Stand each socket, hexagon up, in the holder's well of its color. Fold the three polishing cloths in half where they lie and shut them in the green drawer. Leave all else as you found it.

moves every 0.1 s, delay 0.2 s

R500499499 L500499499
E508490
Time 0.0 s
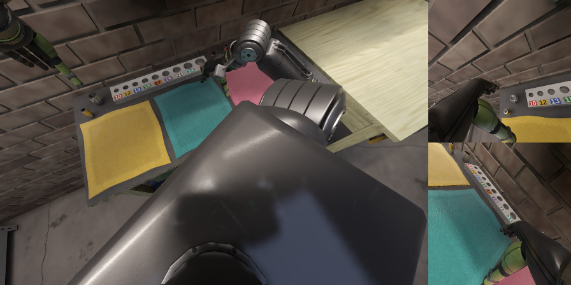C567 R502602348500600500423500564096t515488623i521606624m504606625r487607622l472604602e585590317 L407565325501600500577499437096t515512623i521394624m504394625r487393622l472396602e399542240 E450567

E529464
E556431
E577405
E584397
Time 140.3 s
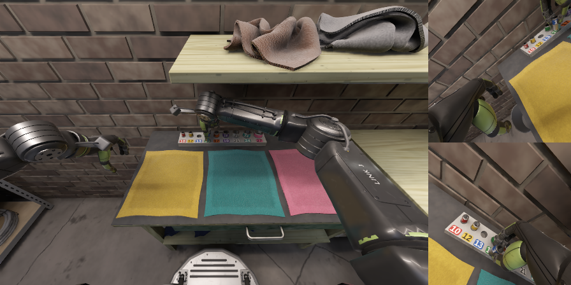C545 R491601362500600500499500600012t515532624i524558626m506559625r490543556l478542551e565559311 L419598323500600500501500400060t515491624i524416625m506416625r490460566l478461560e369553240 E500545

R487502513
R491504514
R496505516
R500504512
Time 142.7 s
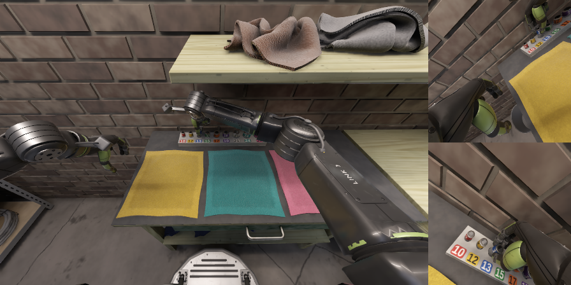C545 R483606372500600501499499600012t515532624i524558626m506559625r490543556l478542551e553561311 L420598323500600500501500400060t515491624i524416625m506416625r490460566l478461560e369553240 E500545

R501504499
R501505499e499500500
R501505499
R501503499
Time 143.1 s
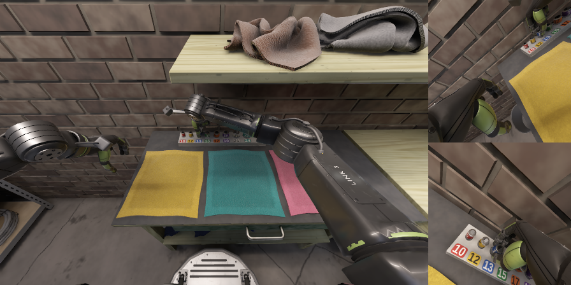C545 R483608372500600501499499600012t515532624i524558626m506559625r490543556l478542551e553562311 L420598323500600500501500400060t515491624i524416625m506416625r490460566l478461560e369553240 E500545

R501499499
Rt503517495i497489496m501495498
hold
hold
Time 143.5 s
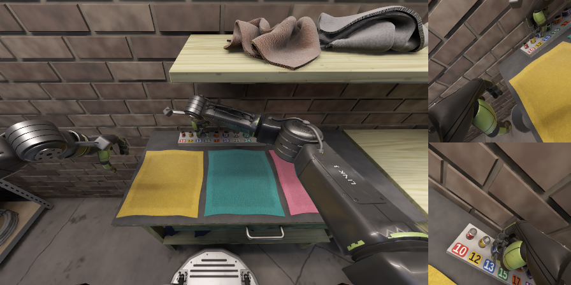C545 R483608372500600501499499600011t515532624i524558626m506559625r490543556l478542551e553562311 L420597323500600500501500400060t515491624i524416625m506416625r490460566l478461560e369553240 E500545

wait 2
Rt503515495i498490496m500495498
Rt501507498i499495498m500498499
Rt500499500i500501500m500501500
Rt500498500i500503500m500503500
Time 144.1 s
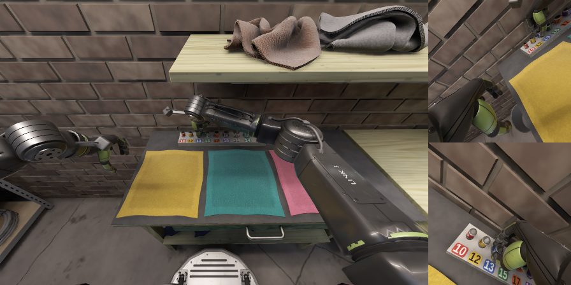C545 R483608372500600501499499600012t515532624i524558626m507559625r490543556l478542551e553562311 L420597323500600500501500400060t515491624i524416625m506416625r490460566l478461560e369553240 E500545

Rt500496500i500505500m500505500
Rt500493500i500511500m500509500r500499502l500499501
Ri500509500m500507500r500498506l501498506
Rt500498500i500505500r500498504l500499504
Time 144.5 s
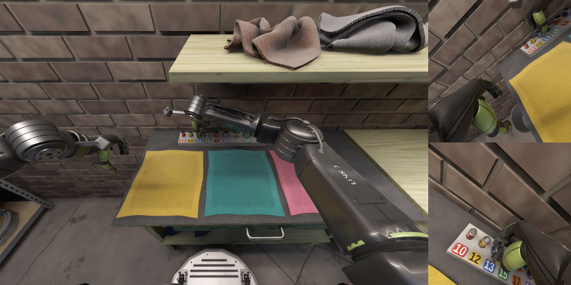C545 R483609372500600501499499600020t515528624i524562626m507563625r490543556l478542551e553562311 L420597323500600500501500400060t515491624i524416625m506416625r490460566l478461560e369553240 E500545

Rt500501500r500497504l500499503
Rr500498504l500500502
hold
L501499499
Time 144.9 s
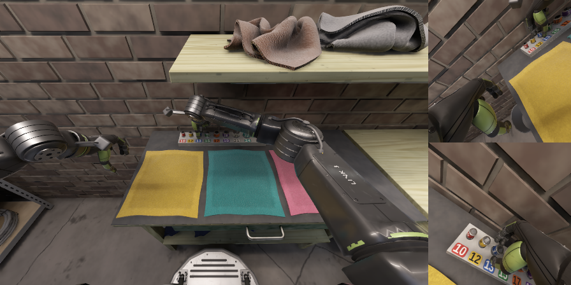C545 R483609372500600501499499600030t515524624i524569626m507569625r490541561l478540555e553562311 L420597323500600500501500400060t515491624i524416625m506416625r490460566l478461560e369553240 E500545

Rr500500502l500500502
hold
R501493499r500501501
R501485499t500498500i500502500m499502500r500501501l501499502
R502482497t500486500i500514500m499514500
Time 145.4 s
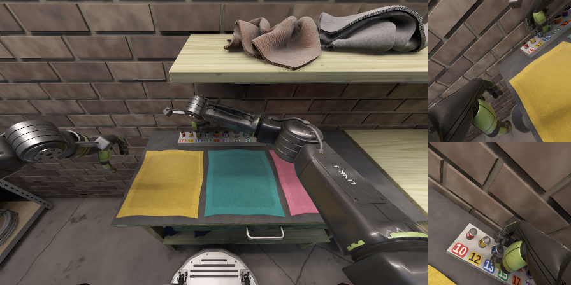C545 R483608372500600501499499600029t515525624i524569626m507569625r490539565l478540558e553562311 L420597323500600500501500400060t515491624i524416625m506416625r490460566l478461560e369553240 E500545

R504483495t500485500i500515500m500515500
R507487490
R510491485
R512493481t500498500
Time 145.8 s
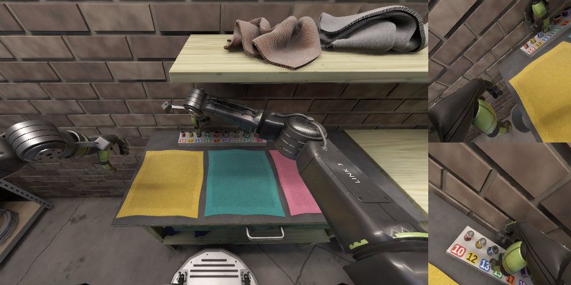C545 R484602371500600501499499600050t515515625i524580626m506580625r490540566l479539560e554559311 L420597323500600500501500400060t515491624i524416625m506416625r490460566l478461560e369553240 E500545

R513493479
R514495479499499500500t500494500i500506500m500505500 L507499499500501500500
R516497479499497500500t500495500e522499498 L515499498500503500500
R519498479500496500500e525498497 L520500498500504500500
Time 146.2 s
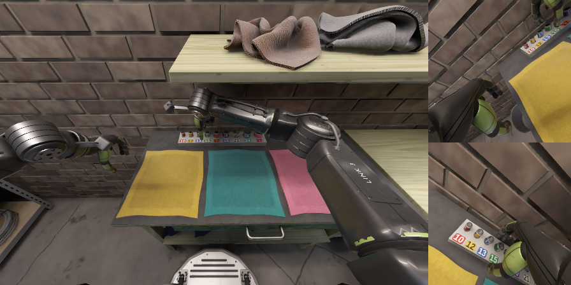C545 R488599364500600501499499600060t515510624i524584626m507584625r490540566l479539560e561559311 L420597323500600500501500400060t515491624i524416625m506416625r490460566l478461560e369553240 E500545

R521499479500495500500 L522500498500504500500
R521500478499494500500 L524500498500504500500
R521500477499494500500 L526499499500504500500
R521500476499495500500 L528500499500505500500
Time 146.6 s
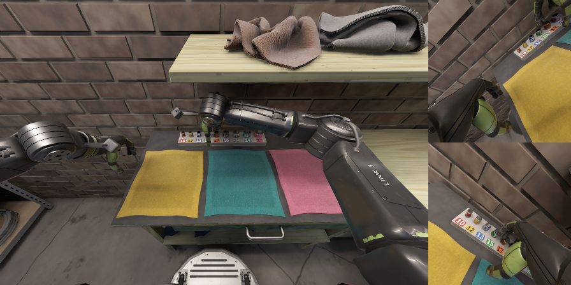C545 R496599355500600501494499600069t515505625i524589626m507589625r490540566l479539560e573558310 L427598323500600500496500400060t515491624i524416625m506416625r490460566l478461560e370554245 E500545

R521500477500495500500 L528500498501505500500
R521499478500494500500 L530500498501505500500
R521499478499494500500 L532500498500505500500
R520500479499495500500 L532500498500506501500
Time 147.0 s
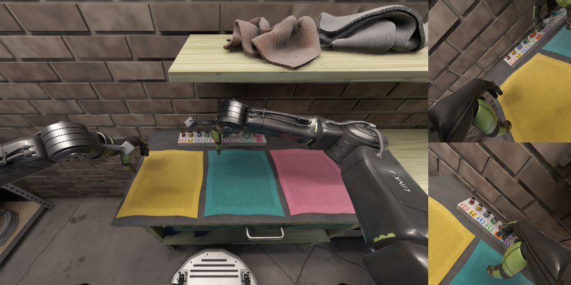C545 R505599345500600501486499599069t515505625i524590626m507589625r490540566l479539560e584560306 L438598322500600500489500401060t515491624i524416625m506416625r490460566l478461560e372555254 E500545

R519500479500495500500e523498488 L532500498500506500500e514500528
R518500480500495500500 L531500498500505500500
R517499481500496500500 L530500498500505500500
R516499482499496500500 L529500498500505500500
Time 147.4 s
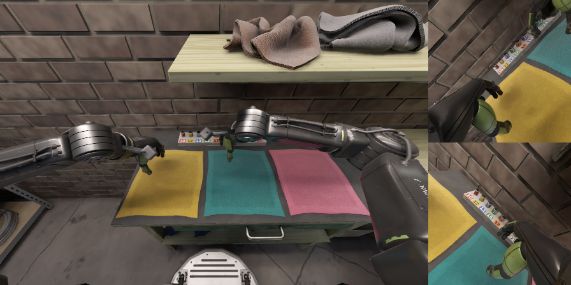C545 R513599336500600500477500597070t515505625i524590626m507589625r490540566l479539560e595560301 L452599322500600500480500402060t515491624i524416625m506416625r490460566l478461560e376556266 E500545

R516500483499496500500 L527500498500505500500
R515500483500496500500 L525500498500505500500
R514499484500496500500 L523500498500504500500
R513499485500496500500 L521500498501504500500
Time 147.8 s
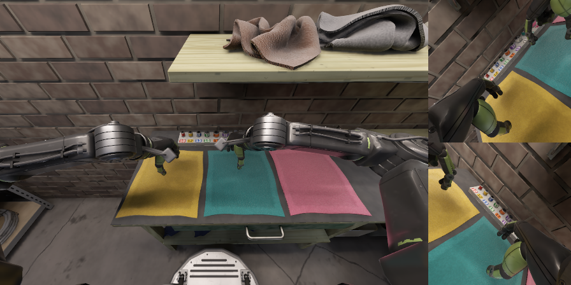C545 R520599329500600500471500596070t515505625i524590626m507589625r490540566l479539560e604560295 L465599321500600500473500404060t515491624i524416625m506416625r490460566l478461560e383557277 E500545

R513500486500497500500 L520500498501504500500
R509500490499498500500 L514500499
hold
hold
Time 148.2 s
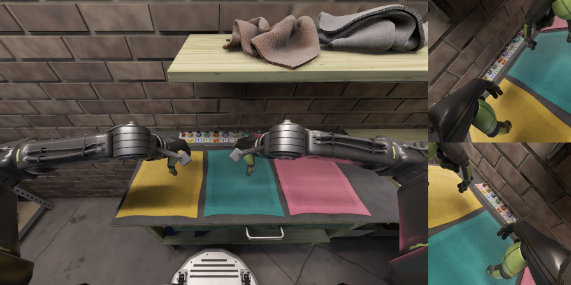C545 R526599322500600500466499594070t515505625i524590626m507589625r490540566l479539560e611560289 L474599321500600500467500406060t515491624i524416625m506416625r490460566l478461560e390558285 E500545

L499499499
hold
hold
B499501500
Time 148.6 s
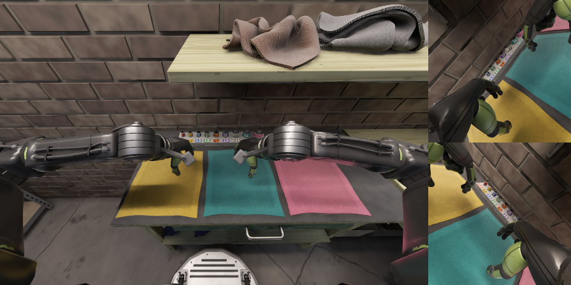C545 R527600322500600499465501594070t515505625i524590626m507589625r490540566l479539560e612560288 L476600321500600500467500406060t515491624i524416625m506416625r490460566l478461560e391559286 E500545

B495508500
B488519500
B480532500
L495499496500500499500 B474541500
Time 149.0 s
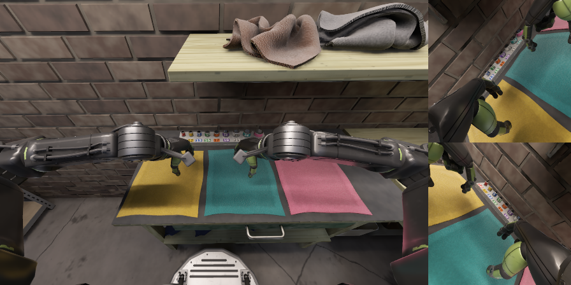C545 R526600321499600499465501594070t515505625i524590626m507589625r490540566l479539560e611560288 L475600321499600500467500406060t515491624i524416625m506416625r490460566l478461560e390558286 E500545

L496499497 B470547500
B468550500
B468550500
B471547500
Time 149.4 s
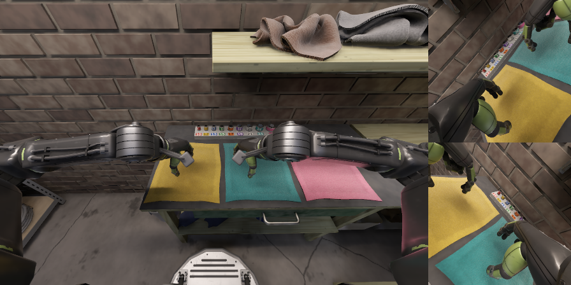C545 R527599321500600500465500594070t515505625i524590626m507589625r490540566l479539560e615560291 L475600321500600500467500406060t515491624i524416625m506416625r490460566l478461560e393559287 E500545

B475540500
B480531500
B486521500
hold
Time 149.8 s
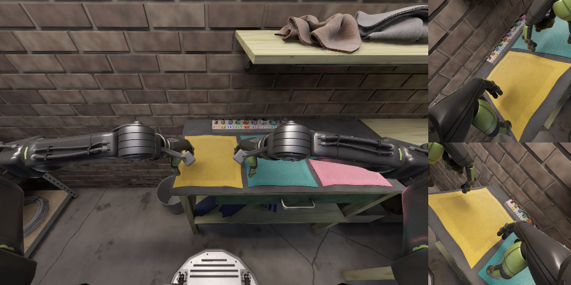C545 R527599322500600500465500594070t515505625i524590626m507589625r490540566l479539560e613560289 L476600321500600500467500406060t515491624i524416625m506416625r490460566l478461560e392559287 E500545

hold
hold
hold
R497498498
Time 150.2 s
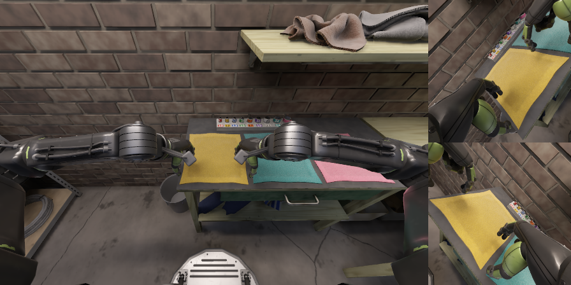C545 R527600322500600500465500594070t515505625i524590626m507589625r490540566l479539560e613560288 L476600321500600500467500406060t515491624i524416625m506416625r490460566l478461560e391559287 E500545

hold
hold
hold
hold
